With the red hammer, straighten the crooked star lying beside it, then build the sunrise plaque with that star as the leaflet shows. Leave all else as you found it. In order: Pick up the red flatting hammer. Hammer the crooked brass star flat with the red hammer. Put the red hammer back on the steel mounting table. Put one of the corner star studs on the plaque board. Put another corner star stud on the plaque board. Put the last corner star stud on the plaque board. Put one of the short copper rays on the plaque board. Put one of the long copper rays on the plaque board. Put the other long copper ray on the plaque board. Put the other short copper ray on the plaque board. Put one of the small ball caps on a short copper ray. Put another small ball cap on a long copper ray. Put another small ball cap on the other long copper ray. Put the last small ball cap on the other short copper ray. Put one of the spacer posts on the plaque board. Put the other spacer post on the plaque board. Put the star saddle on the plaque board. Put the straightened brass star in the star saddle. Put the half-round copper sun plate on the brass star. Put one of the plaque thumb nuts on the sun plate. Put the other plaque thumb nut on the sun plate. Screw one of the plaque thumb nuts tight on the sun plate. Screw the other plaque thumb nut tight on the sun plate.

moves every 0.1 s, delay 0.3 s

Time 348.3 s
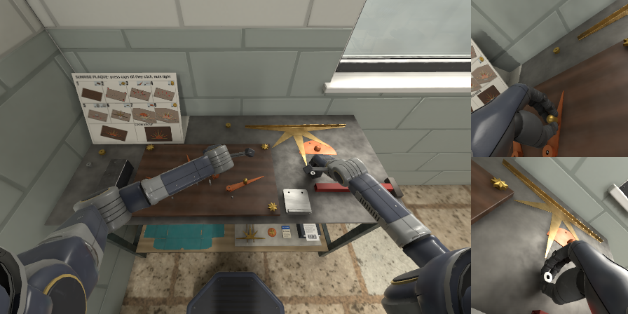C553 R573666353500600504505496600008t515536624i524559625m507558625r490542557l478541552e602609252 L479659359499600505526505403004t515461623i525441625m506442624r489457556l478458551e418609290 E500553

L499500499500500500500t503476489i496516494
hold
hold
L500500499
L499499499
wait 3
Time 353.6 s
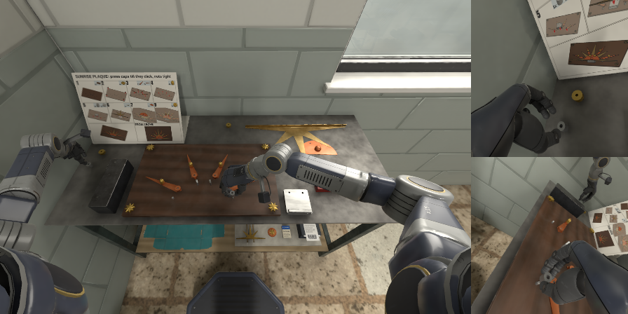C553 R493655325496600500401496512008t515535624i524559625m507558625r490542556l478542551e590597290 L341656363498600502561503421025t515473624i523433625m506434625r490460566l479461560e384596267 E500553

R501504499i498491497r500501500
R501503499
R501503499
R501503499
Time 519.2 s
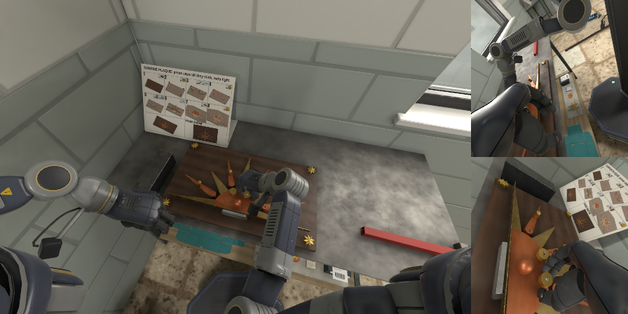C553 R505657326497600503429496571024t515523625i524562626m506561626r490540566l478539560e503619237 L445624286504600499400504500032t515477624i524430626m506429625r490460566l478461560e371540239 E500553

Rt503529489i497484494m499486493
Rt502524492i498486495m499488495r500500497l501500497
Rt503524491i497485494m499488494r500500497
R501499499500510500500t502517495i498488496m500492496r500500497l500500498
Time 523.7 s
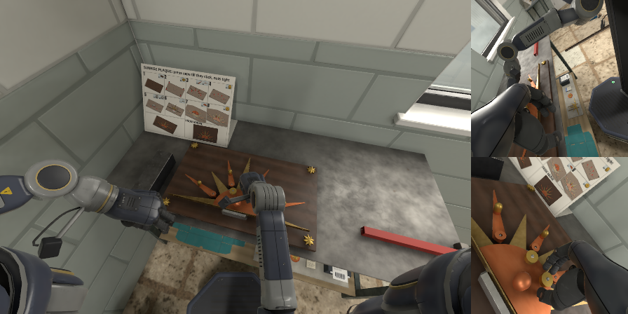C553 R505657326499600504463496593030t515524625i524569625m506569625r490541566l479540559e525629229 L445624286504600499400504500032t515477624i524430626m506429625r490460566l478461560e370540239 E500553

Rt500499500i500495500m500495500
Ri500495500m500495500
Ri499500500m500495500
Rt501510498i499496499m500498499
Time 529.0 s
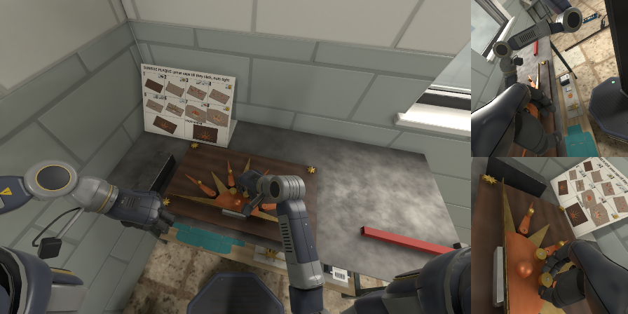C553 R505657326498600504438496579019t514527625i524562626m506562626r490541565l479539560e535632233 L445624286504600499400504500032t515477624i524430626m506429625r490460566l478461560e370540239 E500553

R500499500500528500500t504532487r500500497e458485476
R500500499500538500500r500500497l501501497
R501500499501542500500t508531487
R502500499500544500500t512531487m500485493r500500497l500500498
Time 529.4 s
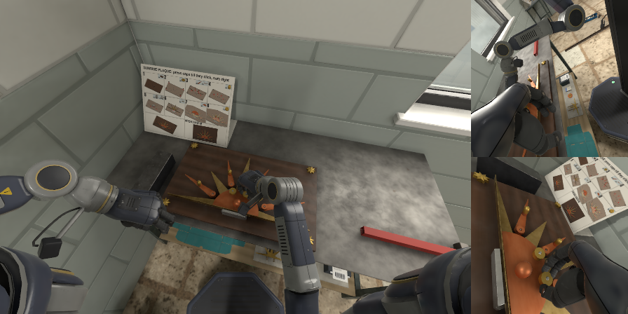C553 R504657326498600503455496589015t511531624i524561625m506561625r490541562l479539557e526629229 L444624286504600499400504500032t515477624i524430626m506429625r490460566l478461560e370540239 E500553

R502500499500539499500t516530487i498489495r499500497l500500498
R500499500500522499500t517529489i497487495l500500498
Rt520528489i496486494r500501498l500501498
R501498499501502500500
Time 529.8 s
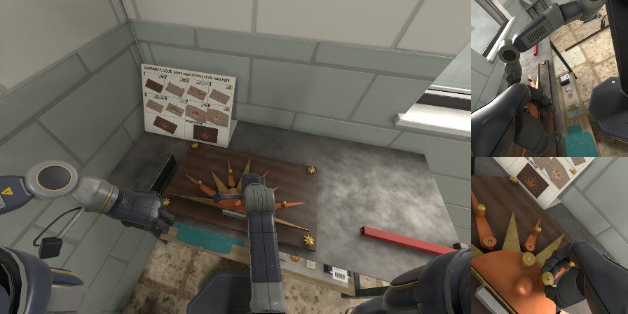C553 R505658326500600504514496599011t504534622i525560625m506561625r490541559l479539554e504615220 L445625286504600499400504500032t515477624i524430626m506429625r490460566l478461560e371540240 E500553

Rt522529488m499485492r500501499l500501499
hold
Rt524529487m499484492r499501499l500501499
hold
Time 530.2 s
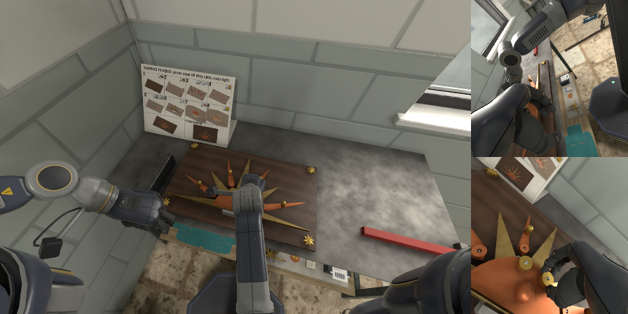C553 R505658326501600504520496598012t504534622i525560625m506561625r490542557l479541552e502613220 L445624286504600499400504500032t515477624i524430626m506429625r490460566l478461560e370540240 E500553

R501498499t525530487i496485494r500501499
R501498499
Rt515531486i496485494
hold
hold
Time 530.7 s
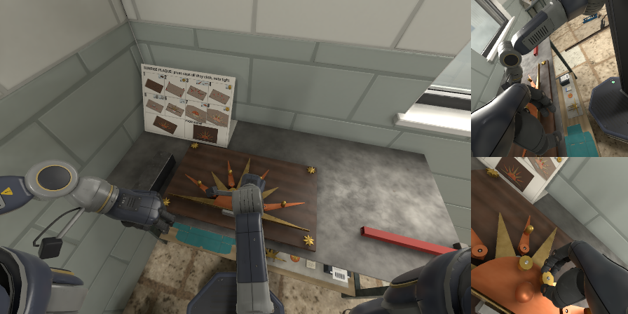C553 R505658326501600504520496598015t514532624i525560625m507562625r490542556l478542551e502613220 L445625286504600499400504500032t515477624i524430626m506429625r490460566l478461560e370540240 E500553

R501499499500520500500
R501499499499540500500e466472510
R500499499500549500500
R502499499500552500500t509528488m498480490e481487531
R504498496500542500500t491514494i497489496m499482493
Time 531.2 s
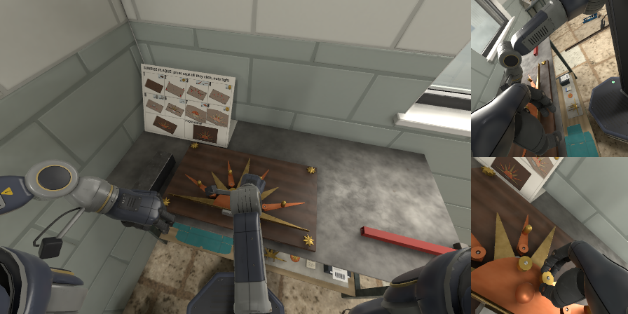C553 R504658325501600503538497592015t515532624i525561625m507563626r490543556l478542551e494607222 L445624286504600499400504500032t515477624i524430626m506429625r490460566l478461560e370540239 E500553

R501498494500520499500
R498499494499505500500
Rt491512495i498489496m499485493 L500499497501500500500
hold
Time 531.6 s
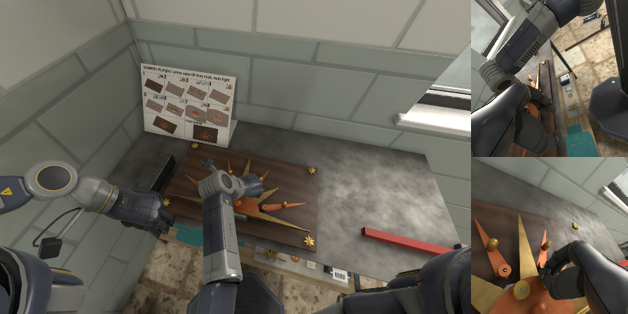C553 R505657326503600503586496552000t528551618i523555623m506559625r490543556l478542551e488603231 L445624285504600499400504500032t515477624i524430626m506429625r490460566l478461560e370539238 E500553

Rt491512494
R499498496t491512494i499486495m499484493
R501494500
R501490502t492510495i499488495m498486493r500500501l500500501e500501506
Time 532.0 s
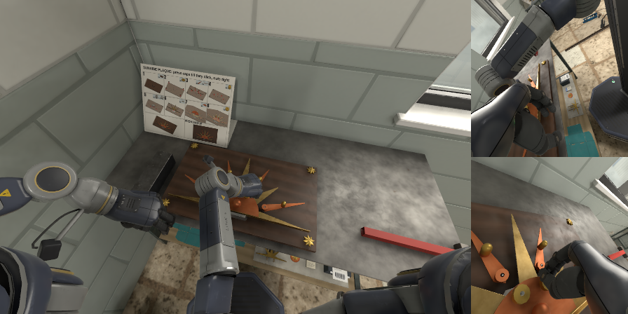C553 R505657326504600503586495550000t528552618i522556625m507559625r490543556l478542551e488603232 L445624285504600500400504500032t515477624i524430626m506429625r490460566l478461560e370539238 E500553

R498487501t491498501i499494497m499496497r500500503l501499503e501503503
R498491496499487500500t491482506i500505500m500512503r500498508l501498507e507507489 L500500500
R498495492499465500500t489472506i501511500m501520505r500498505l500499504e518515469
R499498491500451501500t490475505i501512501m500518504r500499503l500499502e527521463
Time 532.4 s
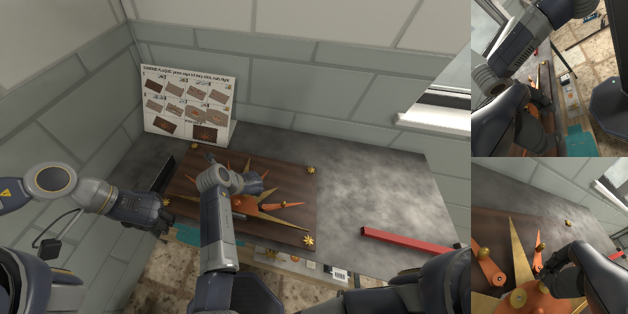C553 R506654328503600502586496550000t528552618i524557625m505547620r490542556l478541551e488603234 L445624286504600500400504500032t515477624i524430626m506429625r490460566l478461560e370540239 E500553

R502499494501449501500t495486501i500509500m500511501r500500502l500500502e531524474
R503499498501450500500e535528489
R502499500501451500500r500500502
R501500501500452500500r500500502l500500501
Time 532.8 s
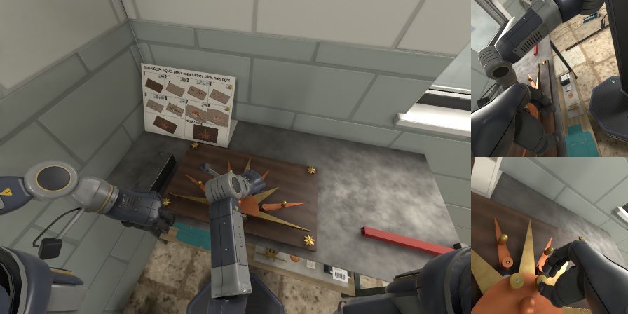C553 R505652325501600503549497587027t517526625i524568625m506568625r490541562l478540556e499611221 L445624286504600500400504500032t515477624i524430626m506429625r490460566l478461560e371540239 E500553

R501501500500452500500l500500501
R501501500500453501500
R502501498500462501500e545521530
R502503497499480500500l501499501
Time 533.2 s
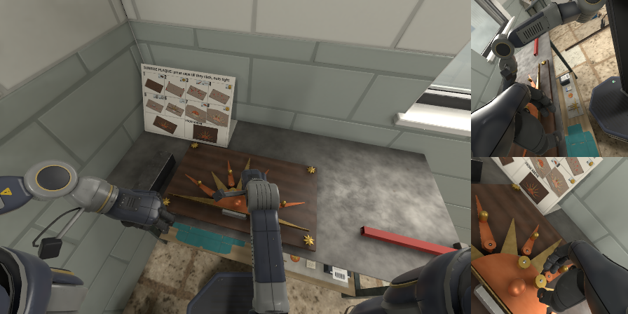C553 R505652326500600504478496597033t515523624i524570625m506571625r490541565l478540559e518626226 L445624286504600500400504500032t515477624i524430626m506429625r490460566l478461560e370540239 E500553

R501502497
hold
hold
hold
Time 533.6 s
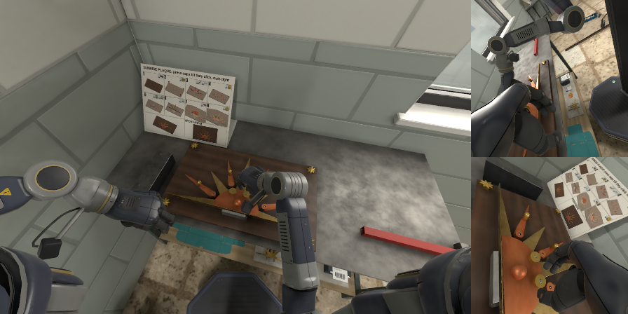C553 R505652326498600504438496578033t515523624i524570625m506571625r490541566l479539560e529631234 L444624286504600500400504500032t515477624i524430626m506429625r490460566l478461560e370540239 E500553

hold
R502502500
hold
hold
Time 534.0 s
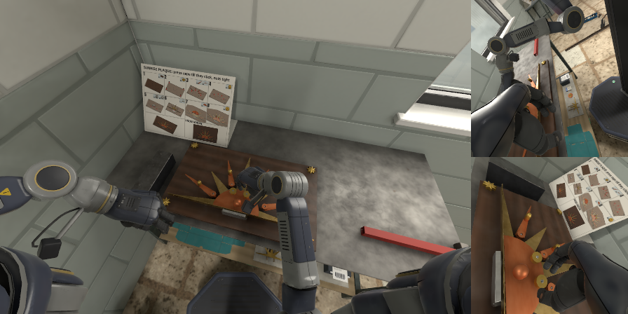C553 R505652326498600503438496579033t515523624i524570625m506571625r490541566l479539560e529631234 L445624286504600500400504500032t515477624i524430626m506429625r490460566l478461560e370540239 E500553

hold
R501503498500496501500
R501506498500493501500
R501510499500492500500
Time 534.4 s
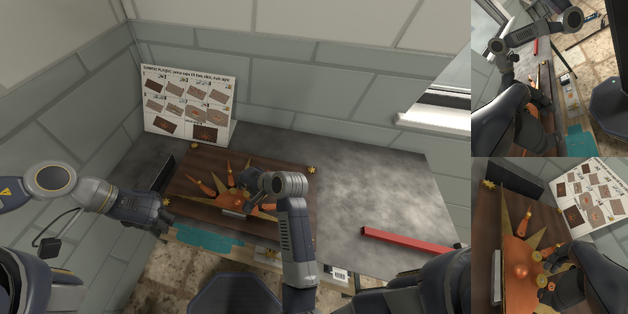C553 R505653326498600503438496579033t515523624i524570625m506571625r490541566l479539560e529631234 L445624286504600500400504500032t515477624i524430626m506429625r490460566l478461560e370540239 E500553

R500511499500493500500t500504500i500497500m500496500
R501507499t500505500i500496500m500495500
R501502499m500495500
Rt500504500i500496500m500495500
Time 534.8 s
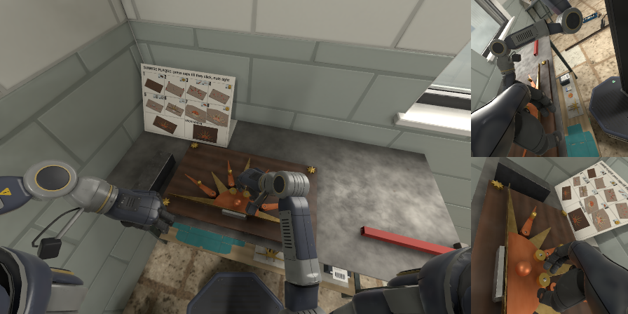C553 R505657325497600503430496571031t515524624i524570625m506570625r490541566l479539560e532632235 L445624286504600500400504500032t515477624i524430626m506429625r490460566l478461560e370540239 E500553

Rt500504500i500496500m500495500
Rt500504500i500496500m500499500
Rt500504500i500496500m500501500
R501500499500499500500t500501499i500501500m500498499
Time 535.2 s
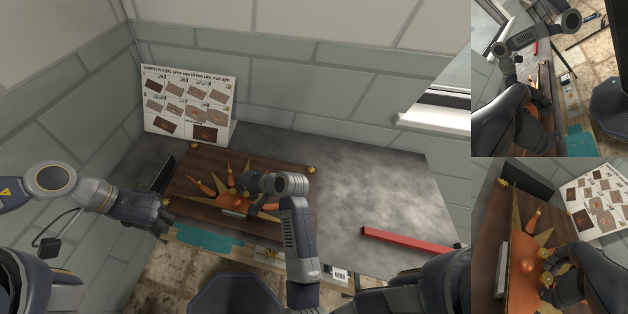C553 R505657325497600503430496571022t515528624i524565625m506565625r490541566l479539560e532632235 L445624286504600500400504500032t515477624i524430626m506429625r490460566l478461560e370540239 E500553

Rt501512496i499495498m500492497r500500499l500501498
Rt502522492i498490496m499487495r500500497l500500497
Rt502521493
Rr500500497l501500497
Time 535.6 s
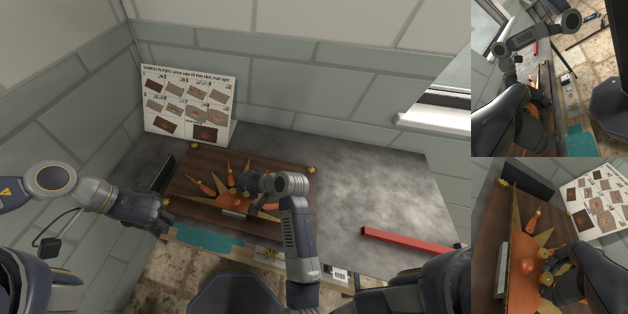C553 R505657325497600503429496570020t515530624i524564625m506565625r490541566l479539560e532632236 L445624286504600500400504500032t515477624i524430626m506429625r490460566l478461560e370540239 E500553

R501500499500502500500r500500497e507501499
R501499499500512500500l501501498e512501492
R500499500500522501500t502521493r500500497l500500498e497498483
R500499500501527501500
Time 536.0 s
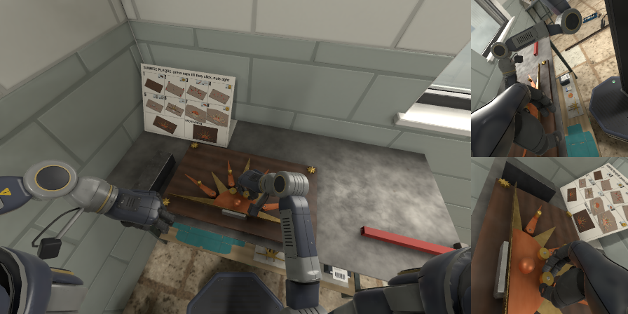C553 R505657325497600503430496571016t515531624i523562624m505563625r490540562l479539556e533632235 L445624286504600500400504500032t515477624i524430626m506429625r490460566l478461560e370540239 E500553

R501499499501531500500t505525491i498490497m500488495r500501497l500500498
R501500500500538499500t507527489i498489496m500487494l500501498
R502500500500541499500t510528488i498489496m500485493r499501498
R502499500500527500500t513528489r499501498l500501499
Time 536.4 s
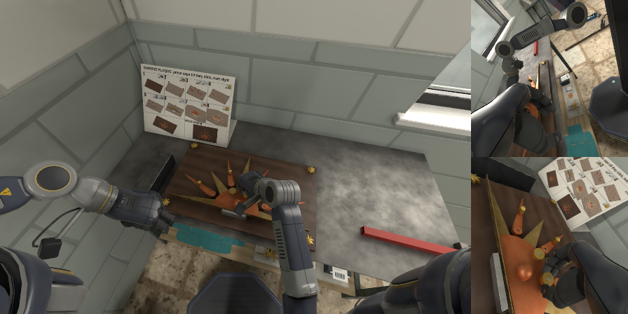C553 R504657325497600504462496592015t510532623i524561624m505563625r491541559l479539553e526629227 L445624286504600500400504500032t515477624i524430626m506429625r490460566l478461560e370540239 E500553

Rt515527489i497488496l500501499
Rt517527489m499484493r500501499
hold
R502499499500503499500t518529488r500501499
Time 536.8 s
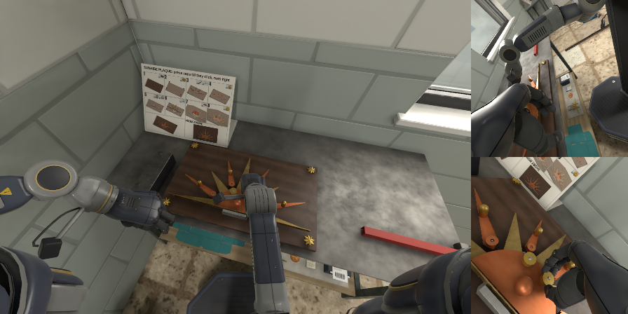C553 R505658325499600504499496600014t506533623i524560624m506563625r490542556l478541552e511620221 L445624286504600500400504500032t515477624i524430626m506429625r490460566l478461560e371540239 E500553

R501500499500516499500t519530487i497487495m499483492l500501500
R499500499500526500500i497485494m500486494
R498499499500519501500i497483493m500490495
R498499499500508500500t518530486
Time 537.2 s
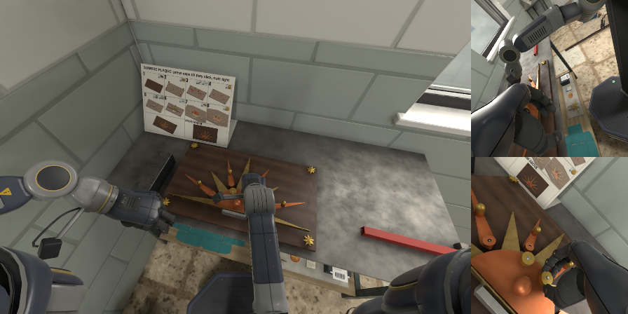C553 R505658326500600504509496600012t509533623i524562625m505559624r490543556l478541551e507618220 L445624286504600500400504500032t515477624i524430626m506429625r490460566l478461560e370540239 E500553

R498499499500502500500
Rt520530486i495483493
R498499499500503501500
R498500499500518501500t521530486
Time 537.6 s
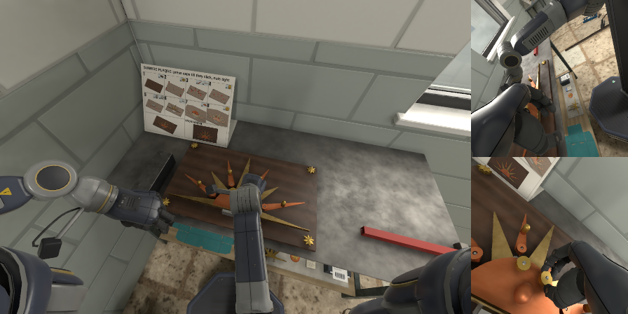C553 R505658326501600504525496597011t508534623i526562625m506559624r490543556l478542551e502614220 L445624286504600500400504500032t515477624i524430626m506429625r490460566l478461560e370540239 E500553

R497499499500531501500
R494498500500523501500t519529486i497481492m500499500
Rt508529488i498481494m500495499
hold
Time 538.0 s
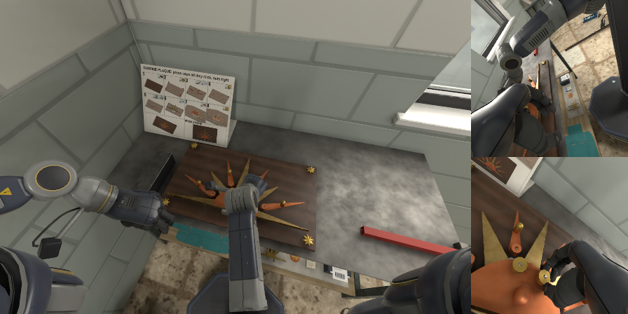C553 R506658325502600503548496588006t510536622i523564625m505551620r490543556l478542551e495609222 L444624286504600500400504500032t515477624i524430626m506429625r490460566l478461560e370540240 E500553

hold
R500500499500500500500t512524489i496480493m500493497
R500500499
Rt512524489i496480493
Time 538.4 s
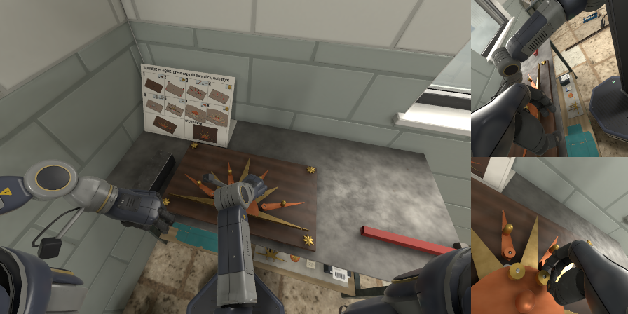C553 R506658325502600503554496584000t505543620i525562625m505549621r490543556l478542551e494608222 L444624286504600500400504500032t515477624i524430626m506429625r490460566l478461560e370540239 E500553

Rt512525489m499492496
Ri496480493m499491496
Rt512526488m498490495
Ri494480492
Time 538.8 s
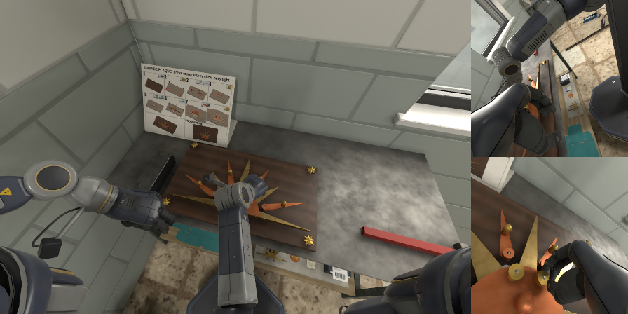C553 R507658325503600503555496584000t506543621i526561626m507551622r490543556l478542551e495608222 L445624286504600500400504500032t515477624i524430626m506429625r490460566l478461560e370540239 E500553

Rt512527487m498488494
R501499499500500500500i494480492
hold
Ri496479492
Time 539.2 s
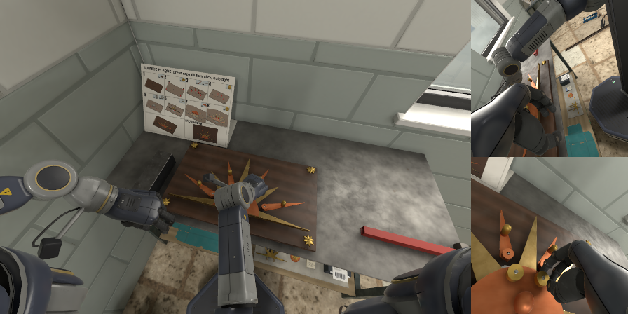C553 R507657325503600504555496584000t505543621i525560626m503552624r490543556l478542551e495608222 L445624286504600500400504500032t515477624i524430626m506429625r490460566l478461560e370540239 E500553

Rm500486492
Rt507519490
Rt506519490
Ri496484493
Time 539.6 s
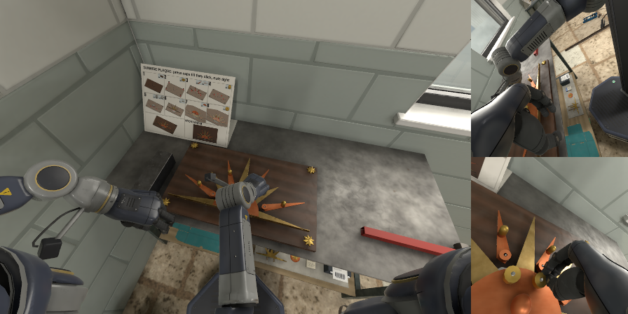C553 R508657325503600504555495583000t513550620i523555625m506555625r490543556l478542551e494608222 L445624286504600500400504500032t515477624i524430626m506429625r490460566l478461560e370540239 E500553

Rt504519489m495482490
Rt504516491i497486494m495484491r500500501
Rt502500499i501497498m497494495r500499502l500499501
Rt501479504i502512500m500510499r500498505l501499504
